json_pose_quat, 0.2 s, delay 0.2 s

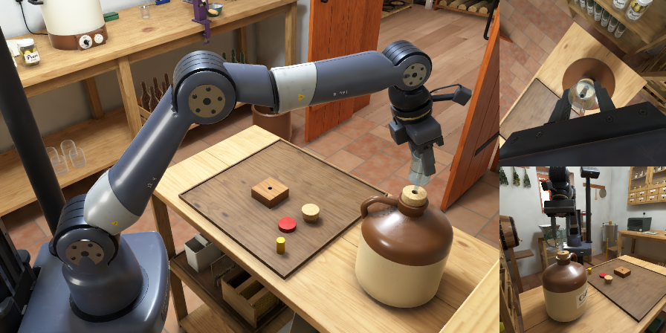R 721 35 345, 34 2 -94, 4 -100 -1, 41. Base. Camera 322 -632 855, 6 81 -58, 99 -11 -4
{"arm": {"position": [0.721, 0.035, 0.345], "rotation": [0.006, -0.984, -0.019, -0.175], "gripper": 0.041}, "base": [0.000, 0.000, 0.000]}

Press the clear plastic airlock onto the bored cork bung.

{"arm": {"position": [0.721, 0.035, 0.318], "rotation": [0.007, -0.984, -0.019, -0.175], "gripper": 0.031}}
